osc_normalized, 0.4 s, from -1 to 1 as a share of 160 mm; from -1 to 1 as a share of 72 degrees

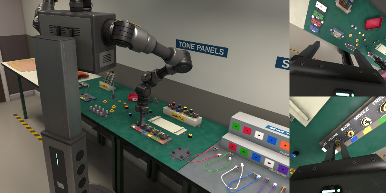R 290 -257 56, 0 0 -100, -69 -72 0, 18. L 564 386 521, 0 0 -100, 0 -100 0, 110. Base. Camera -901 -885 778, 82 43 -38, 47 -88 3

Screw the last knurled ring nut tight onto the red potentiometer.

[0.000, 0.001, -0.048, 0.000, 0.000, 0.000, 1.00, 0.000, 0.000, 0.000, 0.000, 0.000, 0.000, -1.00, 0.000, 0.000, 0.000]
